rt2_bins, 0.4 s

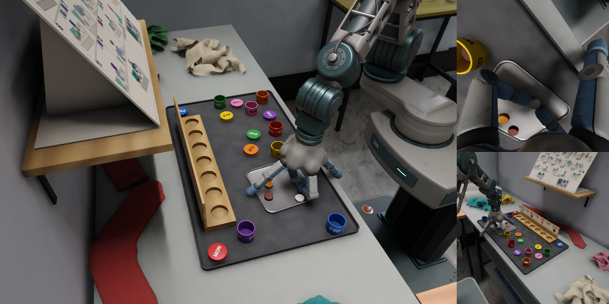R 431 31 -4, 7 0 -100, 0 100 0, 17, tips 0 -17 127, 121 0 141, 0 19 127, -120 0 142. Base. Camera 746 526 650, -20 -70 -69, -96 28 -1

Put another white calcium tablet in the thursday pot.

0 128 128 138 128 128 128 229 128 128 128 128 128 127 128 128 128 130 128 130 128 128 128
